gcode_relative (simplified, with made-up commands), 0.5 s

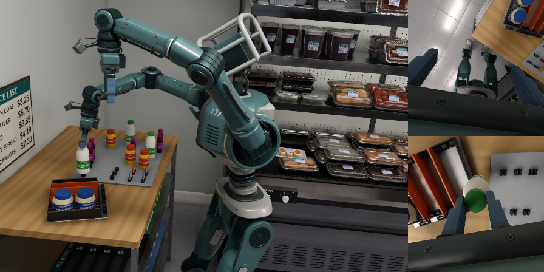R 552 -306 195, 19 -3 -98, -14 -99 0, 30. L 481 124 520, 0 0 -100, 0 -100 0, 110. Base. Camera 573 1338 850, -29 -89 -35, -96 28 7

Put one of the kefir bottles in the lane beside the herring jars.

T1 G91 G1 X48.1 Y101.7 Z6.1 A0.0 B0.0 C5.6 S26.2
